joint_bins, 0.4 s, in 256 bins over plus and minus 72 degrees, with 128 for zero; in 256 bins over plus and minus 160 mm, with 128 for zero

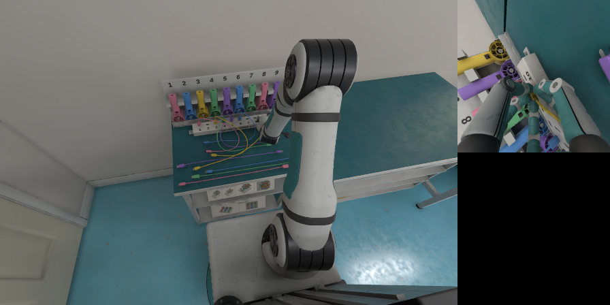R joints 9 35 127 15 -39 -114, 649 -137 46, 78 -29 -55, 17 95 -26, 15, tips 0 -15 144, 12 -5 142, 16 7 142, -8 12 143, -11 -4 142. Torso joints 622. Base. Head -10 56. Camera 11 174 756, 55 -10 -83, -17 -99 0

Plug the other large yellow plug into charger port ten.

135 115 119 113 186 128 0 128 128 128 127 127 128 129 126 128 130 128 128 129 129 127 128 128 128 128 128 128
